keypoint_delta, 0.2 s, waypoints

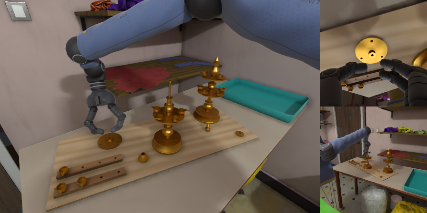R -207 416 516, 18 90 -39, 98 -15 11, 28, tips 0 -26 159, 15 25 160, -15 25 160. Camera 478, 1 49 87, 100 -2 0

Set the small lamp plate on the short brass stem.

R499507500496501499505500500t500500500i500500500m500500500
